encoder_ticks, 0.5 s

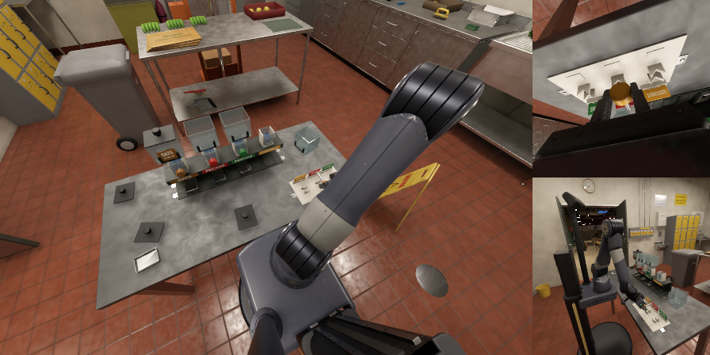R joints 70 43 117 75 31 -140, 285 -292 65, 52 1 -85, -2 100 0, 35. Torso joints 558. Base. Head -24 56. Camera 5 123 751, 51 -22 -83, -40 -92 0
2841,2532,3382,2901,2397,450,35,558,0,0,2048,1780,2687

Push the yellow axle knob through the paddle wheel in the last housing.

2574,2372,3415,2670,2301,952,31,558,0,0,2048,1781,2687
